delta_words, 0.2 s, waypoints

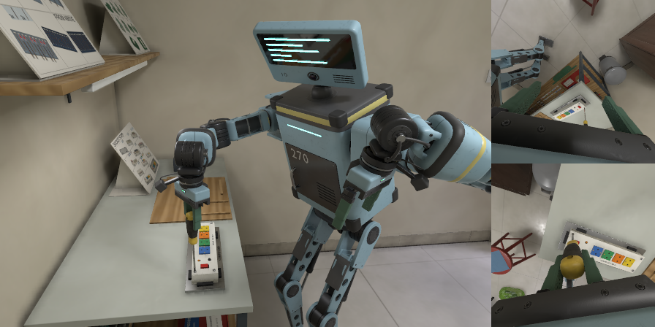R -143 496 831, 0 100 -1, -65 0 76, 31. L 242 352 639, -17 97 19, -74 0 -67, 110. Base. Camera 715, 1 35 94, 100 -2 0

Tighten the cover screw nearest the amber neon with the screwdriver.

R left 1 down 2 cw 20 close 9 L left 1 ccw 1 B500500500
